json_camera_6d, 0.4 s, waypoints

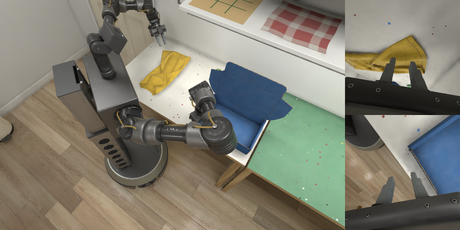R 142 44 1047, 1 51 86, 84 -48 27, 37. L -75 -536 1459, 33 83 46, 84 -48 27, 31. Base. Camera 1060, -1 -51 -86
{"right": {"position": [0.142, 0.044, 1.047], "rotation": [-0.548, -0.717, 0.431, 0.836, -0.476, 0.272], "gripper": 0.037}, "left": {"position": [-0.075, -0.536, 1.459], "rotation": [-0.439, -0.294, 0.849, 0.838, -0.476, 0.268], "gripper": 0.031}, "base": [0.000, 0.000, 0.000]}

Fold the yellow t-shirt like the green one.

{"right": {"position": [0.142, 0.044, 1.047], "rotation": [-0.548, -0.717, 0.431, 0.836, -0.476, 0.272], "gripper": 0.037}, "left": {"position": [-0.071, -0.535, 1.464], "rotation": [-0.407, -0.160, 0.899, 0.819, -0.500, 0.282], "gripper": 0.030}, "base": [0.000, 0.000, 0.000]}
